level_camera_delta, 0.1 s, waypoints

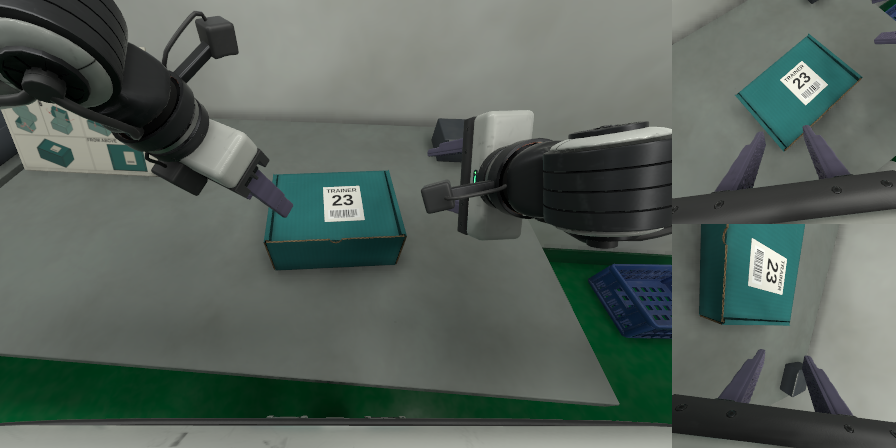R 163 283 325, -5 64 77, -3 -77 64, 60. L -107 285 276, 22 91 36, 85 0 -52, 61. Base. Head 0 52. Camera 485, 0 78 62, 100 0 0

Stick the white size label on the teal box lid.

R515488503500500499500 L500500500499500501501 B500500500 E502500
